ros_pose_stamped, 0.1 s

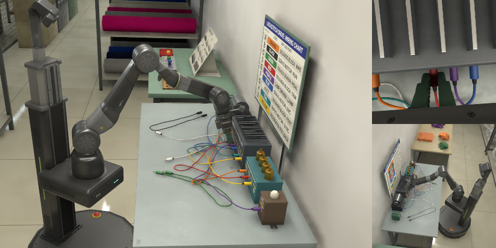R 581 393 56, 25 15 -96, 53 -85 1, 11. Base. Camera 1138 -1179 921, -40 81 -43, 88 47 5
pose: {position: {x: 0.5814, y: 0.3933, z: 0.0563}, orientation: {x: -0.950, y: -0.275, z: -0.144, w: 0.038}}
gripper: {position: 0.0112}
base: {forward: 0.0000, left: 0.0000, turn_left: 0.000}

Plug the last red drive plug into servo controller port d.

pose: {position: {x: 0.5893, y: 0.3989, z: 0.0568}, orientation: {x: -0.949, y: -0.276, z: -0.147, w: 0.040}}
gripper: {position: 0.0004}
base: {forward: -0.0002, left: -0.0001, turn_left: 0.000}
